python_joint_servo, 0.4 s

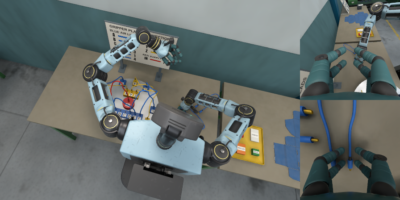R joints 84 35 -115 102 78 -63 -74, 421 -128 794, 0 0 -100, -82 57 0, 22, tips 18 -20 131, 19 19 131, -19 19 131, -19 -20 131. L joints 88 43 -59 95 121 -70 54, 487 28 1233, 7 -84 -54, -100 -2 -9, 17, tips 18 17 131, 19 -16 131, -19 -16 131, -19 17 131. Torso joints 705. Base. Camera -103 68 1939, 42 5 -91, 26 -96 7
right.servo_j([1.469, 0.616, -2.014, 1.787, 1.359, -1.104, -1.290])
right.gripper.move(0.022)
right.move_thumb(0.018, -0.020, 0.131)
right.move_index(0.019, 0.019, 0.131)
right.move_middle(-0.019, 0.019, 0.131)
right.move_ring(-0.019, -0.020, 0.131)
left.servo_j([1.544, 0.743, -1.035, 1.658, 2.105, -1.221, 0.940])
left.gripper.move(0.017)
left.move_thumb(0.018, 0.017, 0.131)
left.move_index(0.019, -0.016, 0.131)
left.move_middle(-0.019, -0.016, 0.131)
left.move_ring(-0.019, 0.017, 0.131)
torso.move(0.705)
base.move(0.000, 0.000, 0.000)

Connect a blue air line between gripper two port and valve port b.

right.servo_j([1.457, 0.611, -2.019, 1.774, 1.355, -1.093, -1.294])
right.gripper.move(0.013)
right.move_thumb(0.018, -0.014, 0.131)
right.move_index(0.019, 0.014, 0.131)
right.move_middle(-0.019, 0.014, 0.131)
right.move_ring(-0.019, -0.014, 0.131)
left.servo_j([1.546, 0.739, -1.035, 1.650, 2.105, -1.224, 0.938])
left.move_thumb(0.018, 0.018, 0.131)
left.move_index(0.019, -0.017, 0.131)
